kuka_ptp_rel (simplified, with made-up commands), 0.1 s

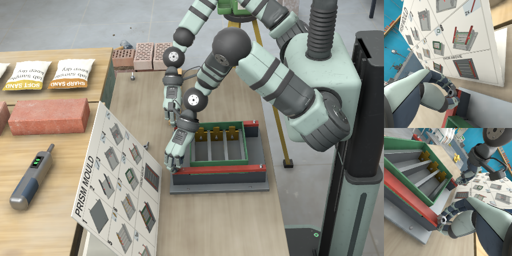R joints 135 21 18 110 -11 -24 -82, 455 -96 82, 1 0 -100, 11 99 0, 15, tips 13 25 105, 20 53 106, 5 53 106, -8 34 55. L joints 135 -10 43 113 63 -16 72, 450 108 82, 1 -2 -100, -53 -85 1, 19, tips 12 -23 104, 20 -54 105, 5 -55 105, -8 -34 55. Torso joints 721. Base. Camera 346 1166 1065, 4 -78 -63, -100 -1 -5

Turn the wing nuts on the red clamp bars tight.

R: PTP_REL {A1 0.68, A2 0.24, A3 0.22, A4 1.63, A5 1.04, A6 3.39, A7 3.28}
R: GRIP(0.0)
R: SET_thumb({thumb_x 0.1, thumb_y -1.3, thumb_z 0.1})
R: SET_index({index_x 0.1, index_y -1.3, index_z 0.3})
L: PTP_REL {A1 0.70, A2 0.78, A3 -0.33, A4 1.87, A5 -1.42, A6 2.99, A7 -2.87}
L: GRIP(10.7)
